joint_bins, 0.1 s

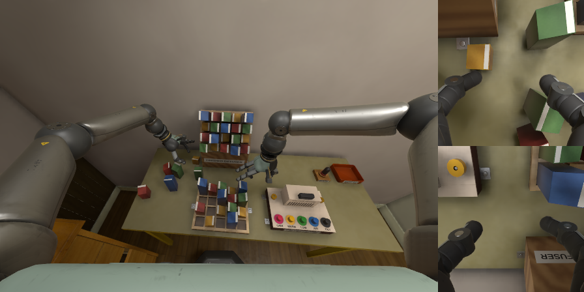R joints 98 37 -116 111 -69 -1 72, 472 -185 171, 0 -1 -100, 0 100 -1, 60, tips 0 -40 145, 23 102 129, 0 38 146, -23 102 129. L joints 80 31 -103 56 -61 31 110, 624 189 122, -9 -49 -87, -99 17 1, 60, tips 0 40 145, 23 -100 132, 0 -38 147, -23 -103 129. Torso joints 848. Base. Camera 134 2 768, 66 0 -75, 1 -100 0

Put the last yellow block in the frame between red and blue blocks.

128 128 128 129 128 128 129 123 128 128 128 128 128 128 128 128 128 128 128 128 125 109 111 100 138 147 129 123 128 128 128 128 128 128 128 128 128 128 128 128 128 128 128 128
